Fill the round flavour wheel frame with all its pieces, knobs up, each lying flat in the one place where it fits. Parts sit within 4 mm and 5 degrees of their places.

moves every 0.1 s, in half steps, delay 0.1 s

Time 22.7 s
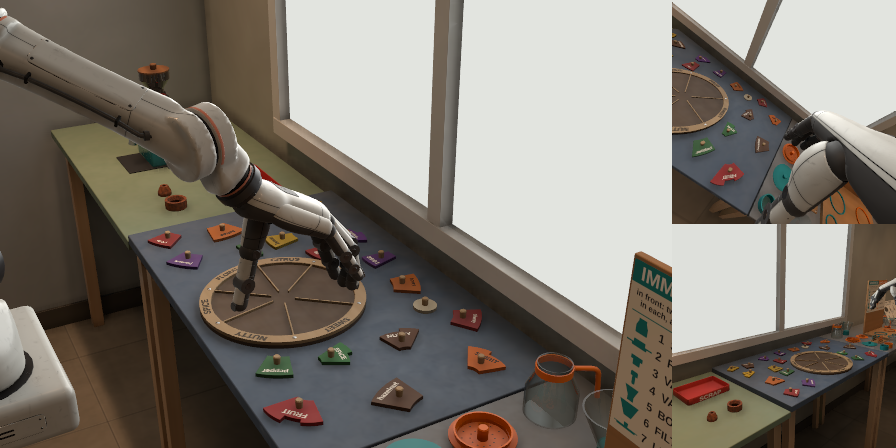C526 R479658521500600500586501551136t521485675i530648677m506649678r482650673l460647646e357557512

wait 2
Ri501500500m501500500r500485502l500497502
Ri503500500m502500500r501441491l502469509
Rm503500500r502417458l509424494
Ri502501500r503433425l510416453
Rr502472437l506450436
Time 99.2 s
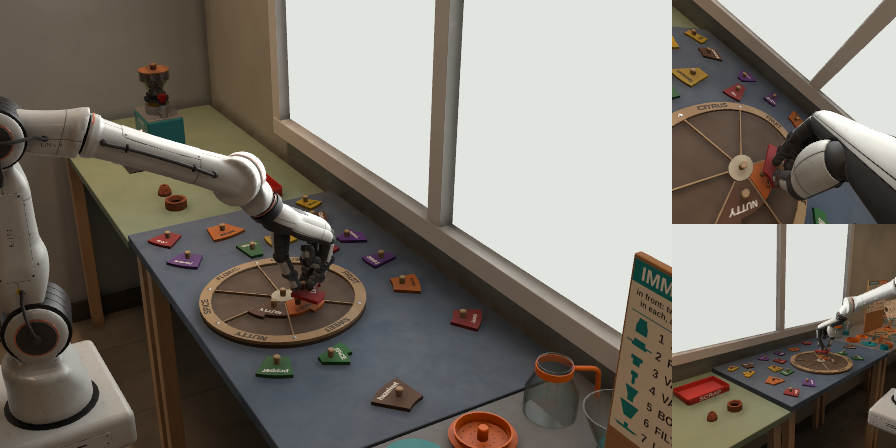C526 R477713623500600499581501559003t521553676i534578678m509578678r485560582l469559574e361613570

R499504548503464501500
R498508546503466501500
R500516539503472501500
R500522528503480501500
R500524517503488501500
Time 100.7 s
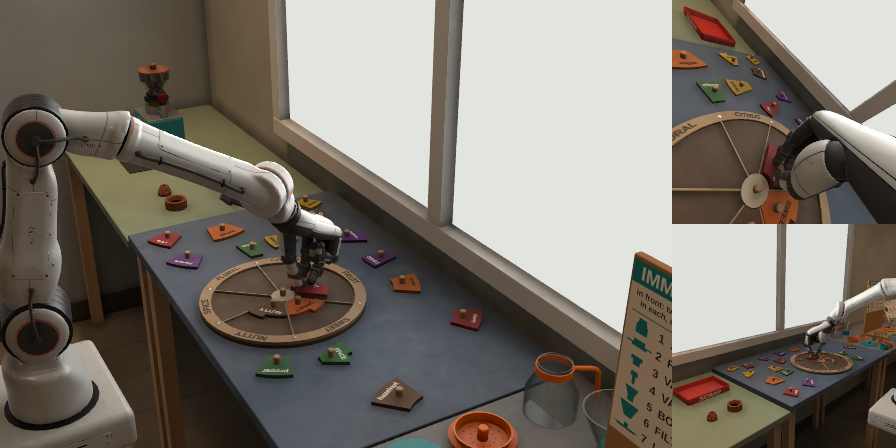C526 R477720637499600501558500582003t521553676i534578678m509578678r485560582l469559574e374614574

R495508498
R495506498
R497506497
hold
hold
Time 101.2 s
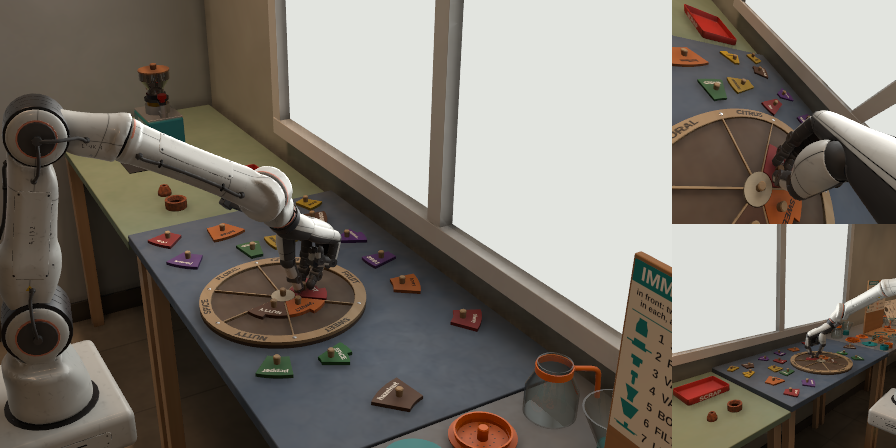C526 R477722637499600501558500582003t521553676i534578678m509578678r485560582l469559574e374614574

R497500499m500499500
R497502499t500501500i500499500
Rt500499500i500501500m500501500
Rt500498500i500501500
R499500498t500497500i500502500m500502500
R499496498t500497500i500503500m500503500
R502486499t500494500i500506500m500506500r500499502l500499502
R506472500500502500500t500496500r500500504l501498505
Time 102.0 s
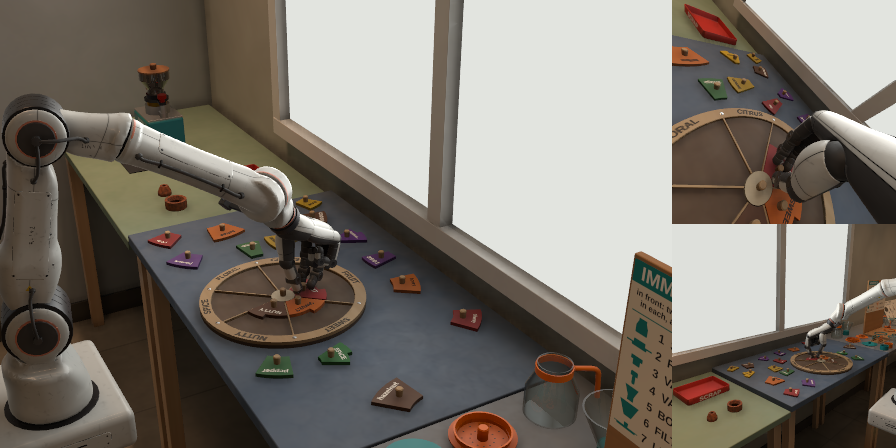C526 R477721636499600501558500582012t521549676i534583678m509583678r486560582l469558574e374614574

R520460503500508500500r500499505l500499505
R540456508500516500500r500500505l500500504
R563466513498524501500r500501504l500500504
R581478516497530499500r500500503
R588488518499534498500r500500503l501500502
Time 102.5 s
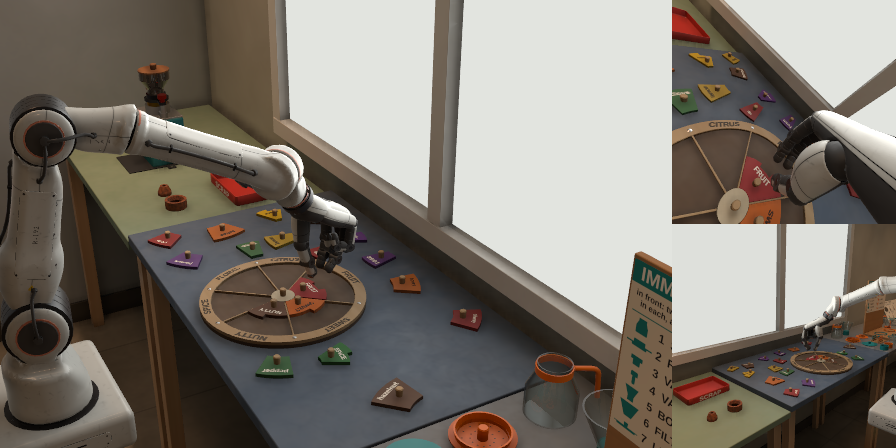C526 R490713639498600500571501571017t521547676i534586678m509586678r486560590l469557582e379616577

R590490517501534497500r500499502l501499502
R588496518501534497500r500499502
R590502517499534496500
R590508517499534496500r500499501l501499501
R586510518500534496500r500499501
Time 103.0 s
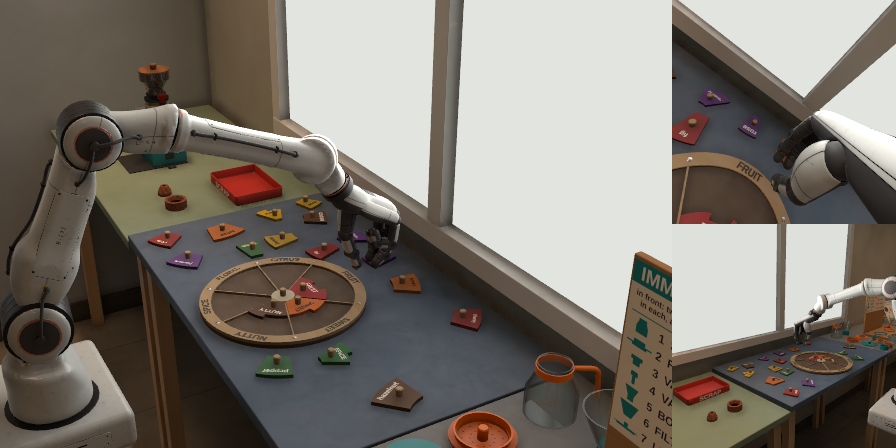C526 R515713644498600501590502544017t521547676i534586678m509586678r486558593l470556584e396622585

R574514515500530496500r500499501
R560516511499524496500
R536518505499514496500
R519518504499506496500
R506512500
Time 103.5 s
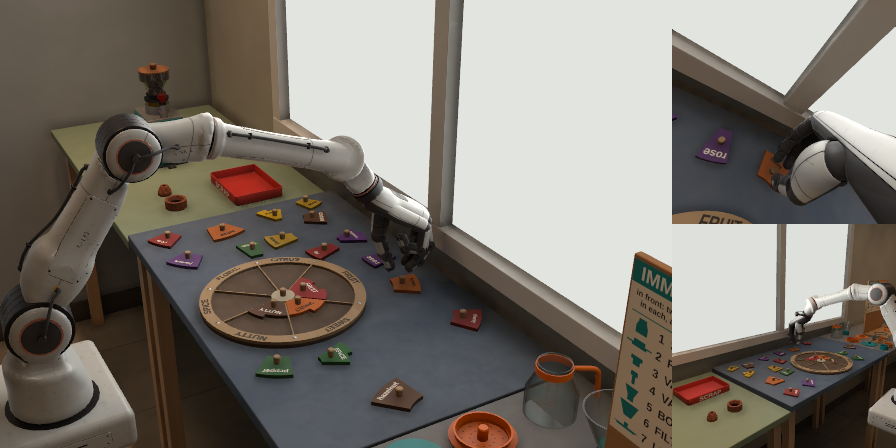C526 R529717647499600500596501527017t521547676i534586678m509586678r486557594l470555585e407629591

hold
R497498499
hold
hold
hold
R499508498
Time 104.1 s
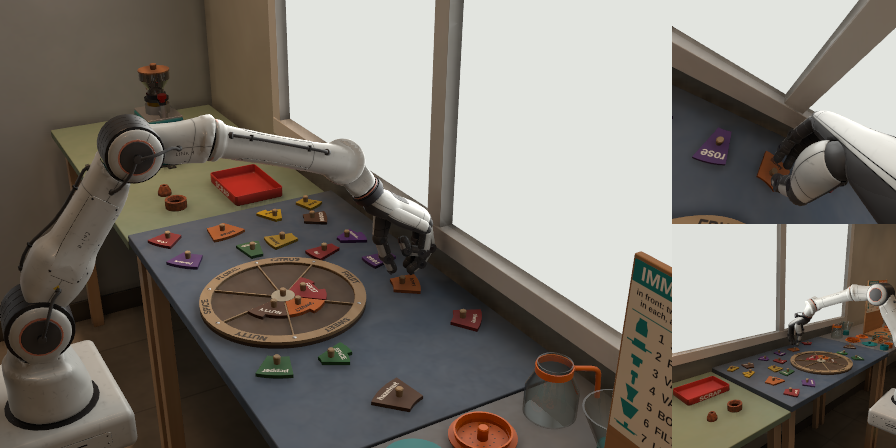C526 R529718647500600500596500527017t521547676i534586678m509586678r486557594l470555585e407629591

R499520498
R499526498
R497522499t500502500i500496500m500497500
R497516499t500504500i500494500m500495500
R500510500i500494500m500495500
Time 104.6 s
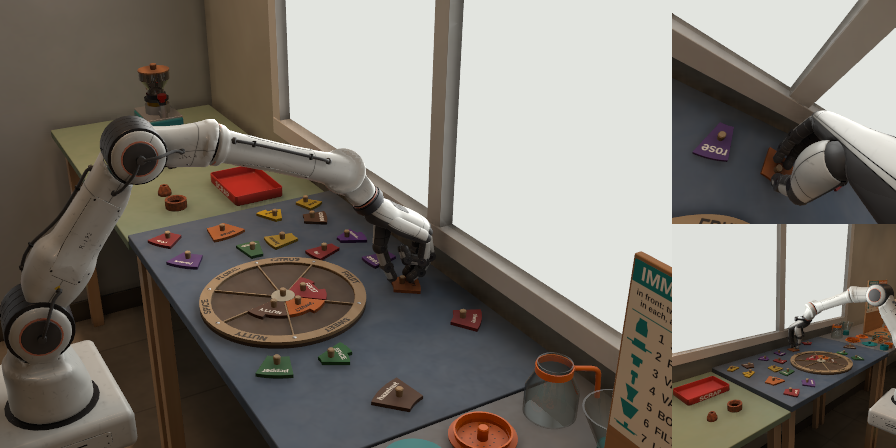C526 R529724647500600500596500527012t521549676i534582678m509583678r486557594l470555585e408630591

R500504500t500504501i500494500m500495500
Rt500504501i500494500m500495500
R497500499t500505500i500494500m500495500
Rt500503499i499498499m500499499
Rt501507497i499497498m500498498r500500498l500501498
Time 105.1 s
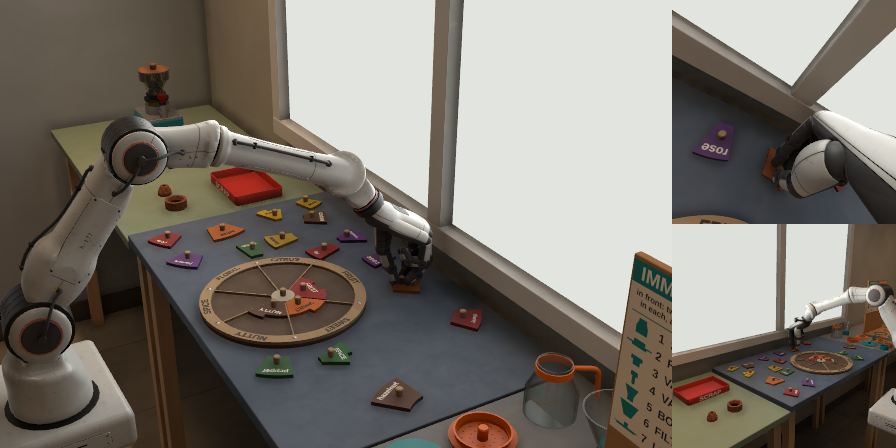C526 R529724647500600500596500527004t521552678i534576679m509578679r486557594l470555585e408630591

Rt501508497r500500496l501500496
R499498498t501507498r500500496l501501496
R497488499r500500496l501501496
R497474497500502500500m500497499r500500496l501501496
R488454492500506500500r500501496
